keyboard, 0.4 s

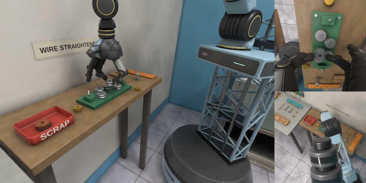R -107 235 584, 1 100 8, -86 -4 51, 31, tips 0 -29 158, 30 95 177, 0 26 161, -30 98 175. Camera 307, 2 43 90, 100 -4 0

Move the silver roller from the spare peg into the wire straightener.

> d1 s1 e1 x14
